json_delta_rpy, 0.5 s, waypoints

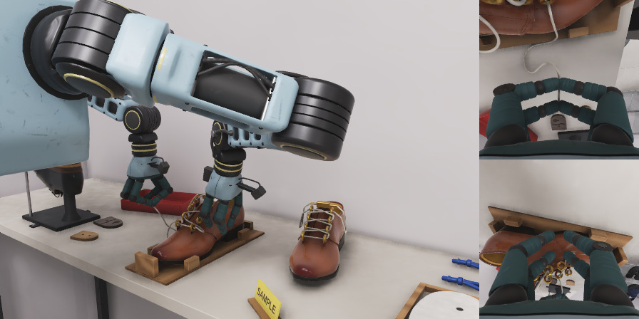R 430 -104 89, 13 29 -95, -97 -15 -18, 11, tips 19 -14 131, 19 14 131, -19 14 131, -19 -14 131. L 396 101 95, 0 0 -100, -99 14 0, 0, tips 19 5 108, 19 -5 109, -19 -6 108, -19 5 108. Base. Camera -231 -683 396, 77 61 -18, 62 -79 -2

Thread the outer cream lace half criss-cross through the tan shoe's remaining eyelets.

{"right": {"position": {"x": 0.0, "y": -0.1, "z": 0.0}, "thumb": {"thumb_x": 0.0, "thumb_y": -0.5, "thumb_z": 0.1}, "index": {"index_x": 0.0, "index_y": 0.6, "index_z": 0.1}, "middle": {"middle_x": 0.0, "middle_y": 0.7, "middle_z": 0.1}, "ring": {"ring_x": 0.0, "ring_y": -0.3, "ring_z": 0.1}}, "left": {"position": {"x": 2.7, "y": -9.1, "z": 19.9}, "rotation": {"roll": 0.2, "pitch": 0.2, "yaw": -62.0}, "thumb": {"thumb_x": 0.0, "thumb_y": -7.0, "thumb_z": -6.1}, "index": {"index_x": 0.0, "index_y": 11.5, "index_z": -9.2}, "middle": {"middle_x": 0.0, "middle_y": 9.9, "middle_z": -7.4}, "ring": {"ring_x": 0.0, "ring_y": -9.9, "ring_z": -7.6}}}
